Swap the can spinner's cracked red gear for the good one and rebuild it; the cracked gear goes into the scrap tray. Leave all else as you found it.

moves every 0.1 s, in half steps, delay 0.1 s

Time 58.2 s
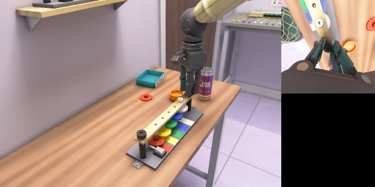C530 R539593420500600499468501595024e610469349

R500500500500484500500
R500500500500460500500
R500500500500432500500
R500500500500410500500e559496571
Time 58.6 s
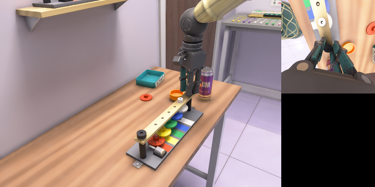C530 R539593419500600500450500586024e615468355

R500500500501398502500
R501500502501394502500
R501500502500392500500e563514589
R500500500500392500500
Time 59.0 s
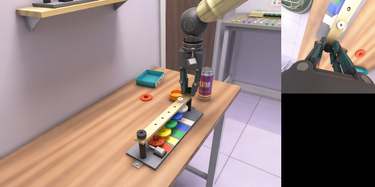C530 R539593419501600500404500527024e628469373

R500500500500394500500
R500500500500394500500e555530590
R498500501500394500500
R500500500498394501500
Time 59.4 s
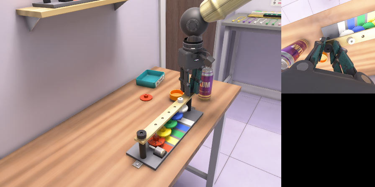C530 R539593420500600501414500449023e640475391

R500500500500392500500
R500500500500392500500e537548578
R500500500500394500500
R500498500500394500500e530554570
